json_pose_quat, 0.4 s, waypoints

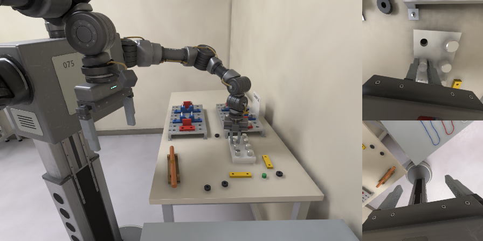R 352 -160 389, 0 0 -100, 0 -100 0, 110. L 510 454 44, 0 0 -100, 98 17 0, 23. Camera 680 -471 611, -40 81 -43, 90 42 -6
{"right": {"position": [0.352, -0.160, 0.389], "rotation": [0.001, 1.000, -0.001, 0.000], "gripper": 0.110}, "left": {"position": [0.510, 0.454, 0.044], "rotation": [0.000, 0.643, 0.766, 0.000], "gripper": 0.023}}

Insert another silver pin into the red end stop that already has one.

{"right": {"position": [0.352, -0.159, 0.389], "rotation": [0.001, 1.000, 0.000, 0.000]}, "left": {"position": [0.510, 0.454, 0.057], "gripper": 0.000}}
